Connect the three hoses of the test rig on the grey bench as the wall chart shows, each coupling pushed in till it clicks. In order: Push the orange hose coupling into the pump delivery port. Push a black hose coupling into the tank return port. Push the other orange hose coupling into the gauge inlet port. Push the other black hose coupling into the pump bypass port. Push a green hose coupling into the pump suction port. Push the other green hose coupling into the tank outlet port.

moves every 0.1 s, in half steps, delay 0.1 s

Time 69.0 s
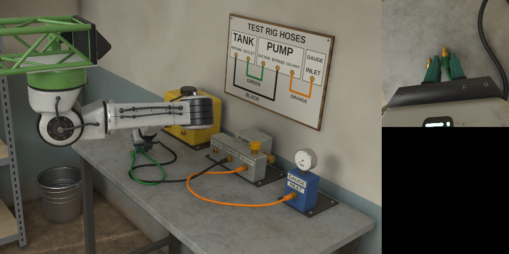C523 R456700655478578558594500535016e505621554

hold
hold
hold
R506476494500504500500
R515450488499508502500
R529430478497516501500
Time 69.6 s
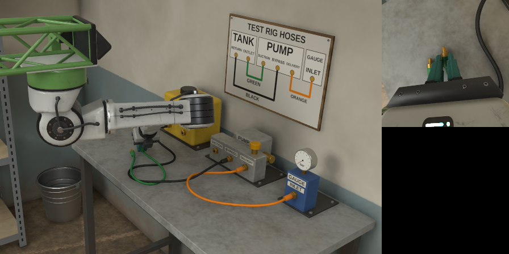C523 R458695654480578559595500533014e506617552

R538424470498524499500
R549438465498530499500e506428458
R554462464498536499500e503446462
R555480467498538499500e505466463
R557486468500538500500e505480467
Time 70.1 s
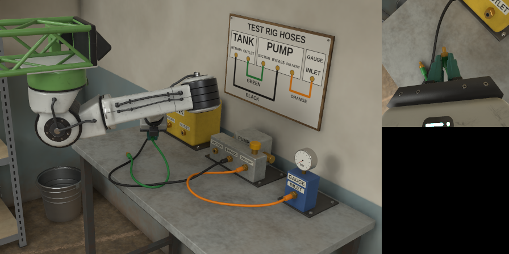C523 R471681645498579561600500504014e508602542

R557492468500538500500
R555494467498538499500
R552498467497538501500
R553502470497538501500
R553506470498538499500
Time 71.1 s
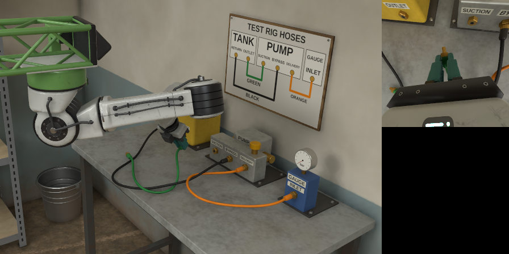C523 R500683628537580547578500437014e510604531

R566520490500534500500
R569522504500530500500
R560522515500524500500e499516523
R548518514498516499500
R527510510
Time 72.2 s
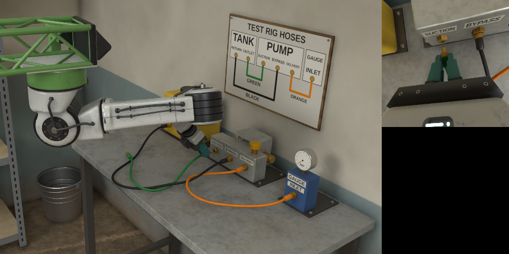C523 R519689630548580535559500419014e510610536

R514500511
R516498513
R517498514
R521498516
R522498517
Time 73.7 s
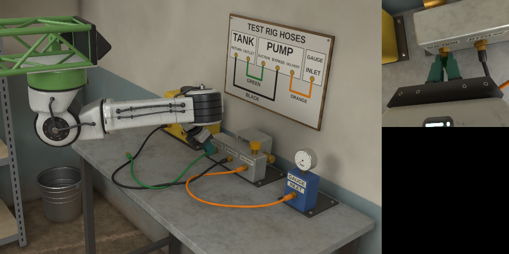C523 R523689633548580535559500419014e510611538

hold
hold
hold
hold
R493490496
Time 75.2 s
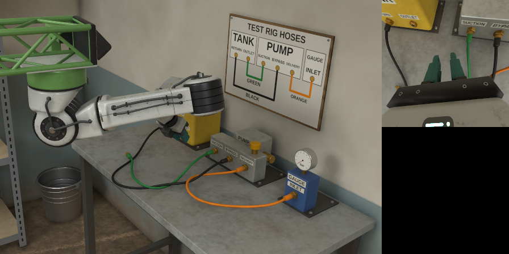C523 R494675630532575558588500452024e509599527

R443498504503464499500e498490492
R445498505503462499500e499490490
R443500504503462499500e499492494
R444502502503464499500e498492499
R443504504504464500500e497490505
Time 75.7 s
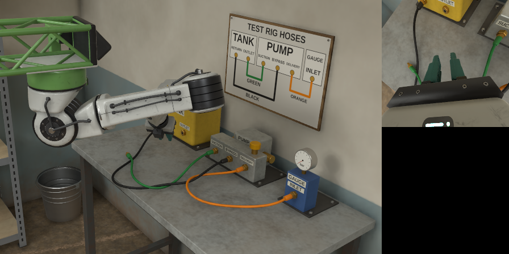C523 R478675631511573568599500484024e509596526

R445504505504462500500
R445506505503462499500
R443508504503464499500
R440512504503464502500
R438524503505464503500
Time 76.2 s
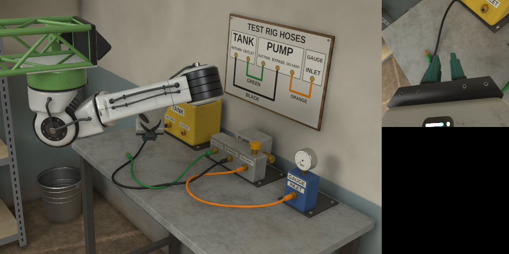C523 R463677632487571570598500519024e507592531

R435546505508468503500e504534538
R441556502508476503500e511566526
R456552502505486503500
R476534501503494502500
R490516501
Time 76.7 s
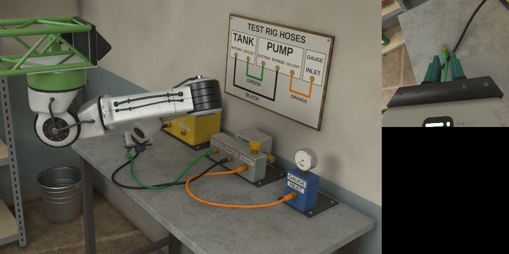C523 R449689633472566569593501537024e509606537

hold
hold
hold
R492506519506498502500
R483516537511496505500
R480526542513496506500
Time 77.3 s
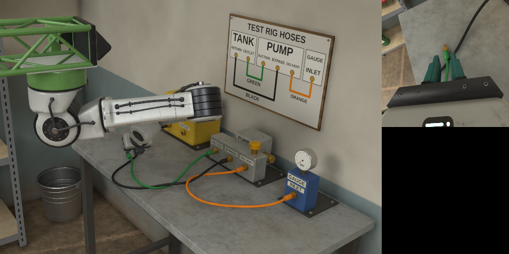C523 R448691636470564571592500538024e510613538

R482530536511498505500
R487530520
R493526507503500499500
R497516501
hold
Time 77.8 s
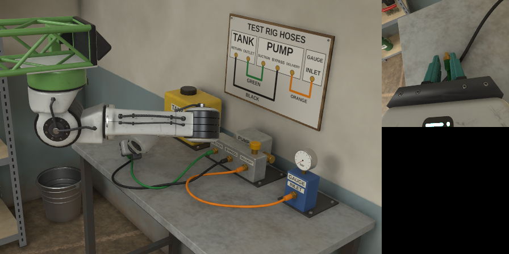C523 R444699642468558575592500540024e509627540

hold
R500500500500500500476
hold
hold
hold
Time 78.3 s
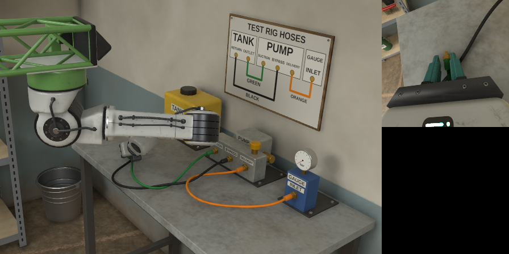C523 R445699642468558575592500540024e509627540

hold
R498498499
hold
hold
hold
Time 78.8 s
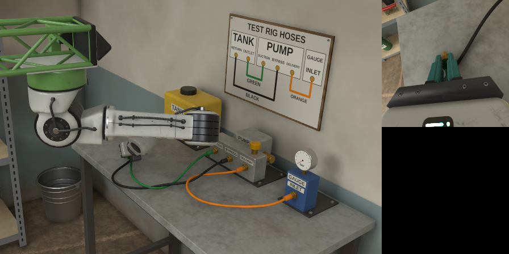C523 R444699642468558575592500540014e509627540

R504474500502504501500e502486494
R508448503502510501500
R516434508502518501500
R524432515504528500500
R533446519504534500500e497554475
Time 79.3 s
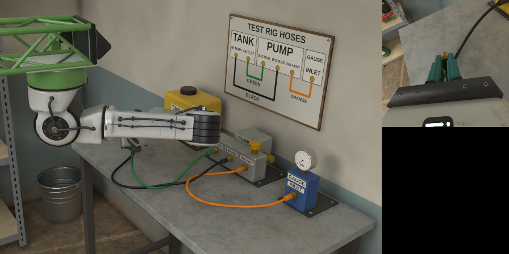C523 R448686644478556579596500527014e510628535

R536466521504538500500e492562490
R538480522504538500500e487564501
R535486523503540499500e486558515
R535494523503540499500
R534496522503538499500
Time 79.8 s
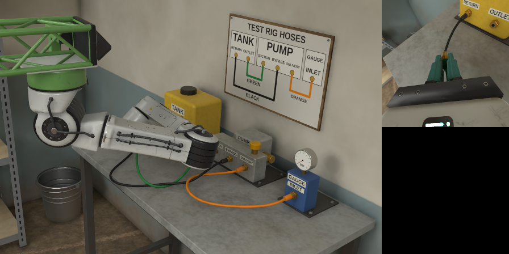C523 R458681650507554584600500492014e506643536

R530498520503534499500
R525500516501528498500
R522504514501526498500
R520504513500524500500
R519504515500524500500
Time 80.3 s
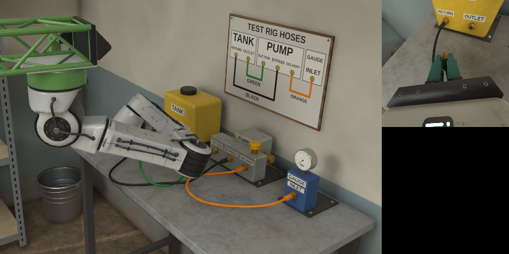C523 R465681654529553580594500466014e502652543

R520504513503524499500e485512531
R518506512501524498500e488504533
R520506513501524498500e496476543
R522506514501524498500e500452552
R522506514500524500500e500446552
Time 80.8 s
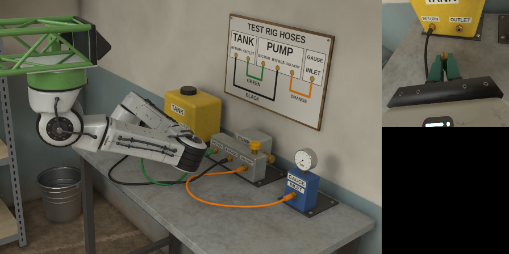C523 R471683658547552572584500445014e500648554

R522506514500524500500e493460548
R524506515501524498500e489474543
R527508517501524498500e486484541
R531510522500524500500e484486540
R539512528500522500500e483476541
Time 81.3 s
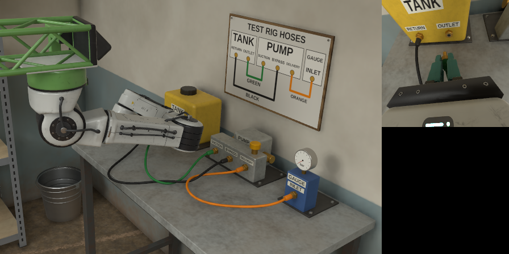C523 R478685662562551560569500428014e497641566

R544514531500520500500e483460544
R544512531500518500500e486456541
R536510528500514500500e484468535
R522504517500508500500e490484520
R507500504
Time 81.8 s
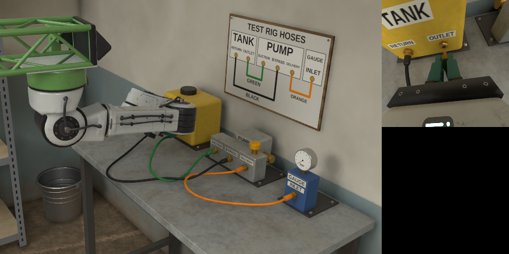C523 R488688670570551550558500419014e493633575

hold
hold
R506500506500502500500e500490504
R512500510e495484511
R516498513e496482509
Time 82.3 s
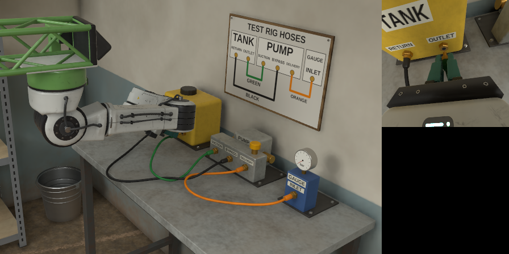C523 R490688671570551550558500418014e493631576

R514498511e498482506
R514498511e498482506
R516498513e497482508
R521498516e493486510
R522498517e495486508
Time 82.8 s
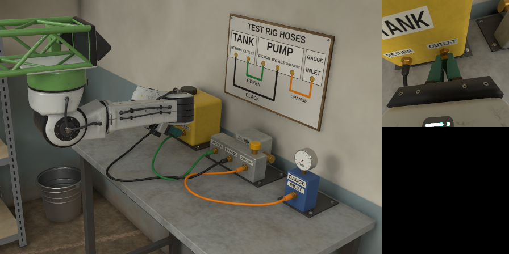C523 R493688673570552549558500418014e492626578

R522498514e496490507
R517498511
R505498503
R499498497
R498498496
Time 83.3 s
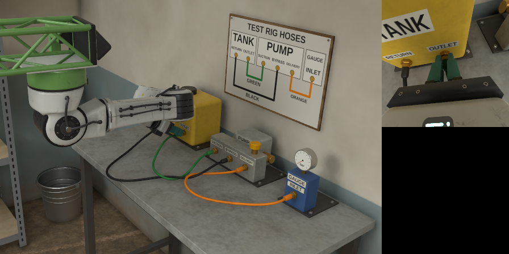C523 R494688674570552550558500419014e492625579

hold
hold
R498498499501502498516
hold
hold
hold
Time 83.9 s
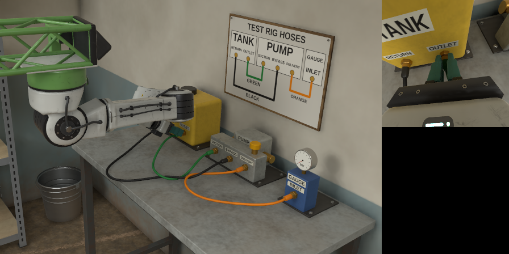C523 R494688674570551550558500418020e492625579

hold
hold
R494490494
R484472487
R474450478499500502500
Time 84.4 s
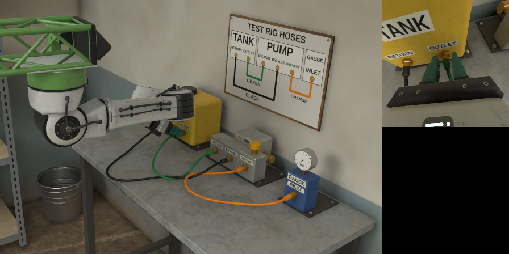C523 R492686673570551550558500418030e492624578

R460434469497500505500
R451428461492500512540
R443430456486500517500
R439434454483500522500
R438436453480500527500
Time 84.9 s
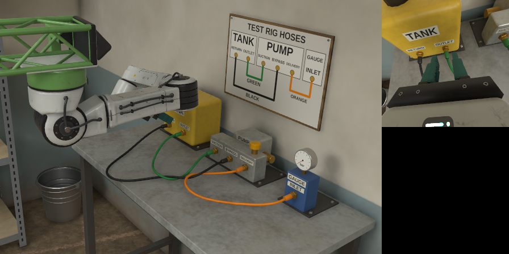C523 R478668662563563545558500418041e495612575

R446444458481500526500
R457458467485500519500
R473474480490502512500
hold
R498498499499500502500
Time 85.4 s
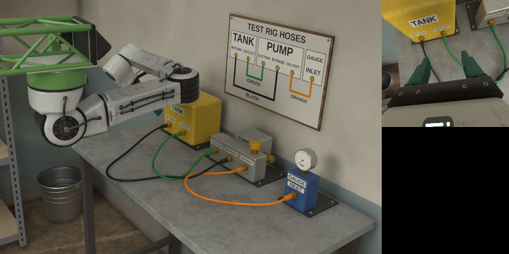C523 R469658655553577537557500418070e495607574

hold
hold
hold
hold
hold
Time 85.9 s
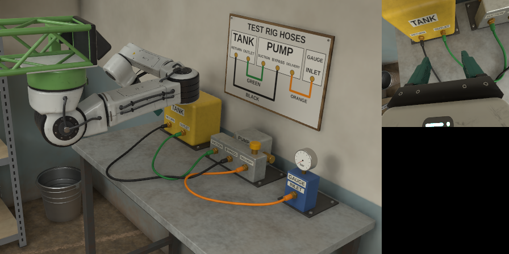C523 R469658655553577537558500418070e495607573

hold
hold
hold
hold
hold
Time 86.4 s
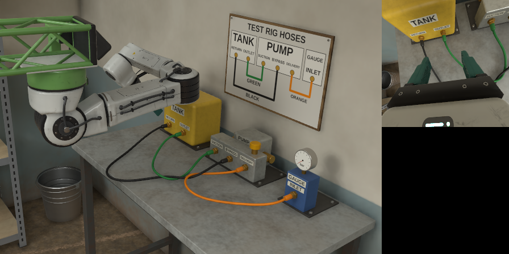C523 R469658655553577537558500418070e495607573

done
